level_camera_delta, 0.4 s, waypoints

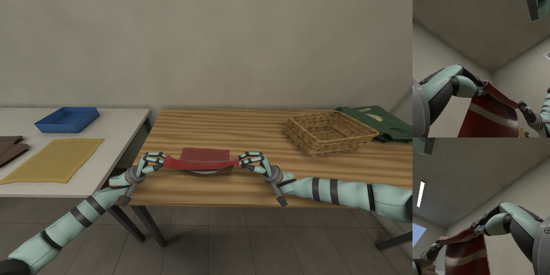R 107 345 291, -100 1 0, 0 -96 28, 0, tips 11 35 105, 18 40 105, 3 42 106. L -122 345 291, 100 0 0, 0 96 -28, 0, tips 10 -41 104, 19 -40 105, 3 -39 104. Base. Head 0 30. Camera 545, 0 64 77, 100 0 0

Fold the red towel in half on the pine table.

R503500502517500500501t507539477i496477487m502486492 L497500502518500501500t507468480i495524486m502509494 B500500500 E500501
